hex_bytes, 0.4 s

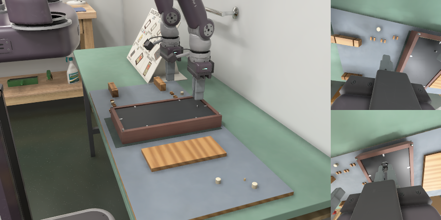R 110 426 997, 0 100 0, 27 0 -96, 13. L 18 416 1142, 0 100 0, 34 0 -94, 0. Base. Camera 524, 0 44 90, 100 0 0

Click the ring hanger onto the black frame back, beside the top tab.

80F81A8FE8148187C2FFF800800800800800800FFF800800800
